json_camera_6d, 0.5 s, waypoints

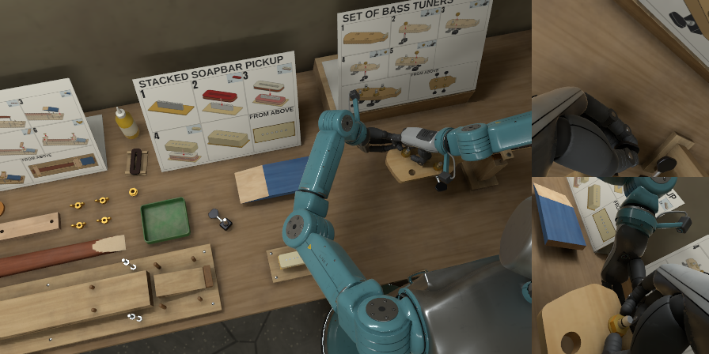R 368 -60 1224, 0 35 94, -76 -60 23, 15, tips 17 26 107, 17 67 107, 7 44 74. L 355 -96 1262, 99 5 10, 11 -38 -92, 0, tips 16 -39 124, 25 -54 125, 7 -54 126. Base. Camera 1273, 0 -36 -93
{"right": {"position": [0.368, -0.060, 1.224], "rotation": [-0.646, 0.715, -0.268, -0.764, -0.604, 0.229], "gripper": 0.015, "thumb": [0.017, 0.026, 0.107], "index": [0.017, 0.067, 0.107], "middle": [0.007, 0.044, 0.074]}, "left": {"position": [0.355, -0.096, 1.262], "rotation": [0.006, -0.922, 0.386, 0.108, -0.383, -0.917], "gripper": 0.000, "thumb": [0.016, -0.039, 0.124], "index": [0.025, -0.054, 0.125], "middle": [0.007, -0.054, 0.126]}, "base": [0.000, 0.000, 0.000]}

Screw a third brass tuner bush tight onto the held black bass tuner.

{"right": {"position": [0.365, -0.063, 1.224], "rotation": [-0.098, 0.928, -0.359, -0.995, -0.097, 0.021], "gripper": 0.015, "thumb": [0.017, 0.026, 0.107], "index": [0.017, 0.067, 0.107], "middle": [0.007, 0.044, 0.073]}, "left": {"position": [0.355, -0.097, 1.261], "rotation": [0.006, -0.922, 0.387, 0.108, -0.385, -0.917], "gripper": 0.000, "thumb": [0.020, -0.054, 0.119], "index": [0.022, -0.047, 0.122], "middle": [0.006, -0.045, 0.121]}, "base": [0.000, 0.000, 0.000]}
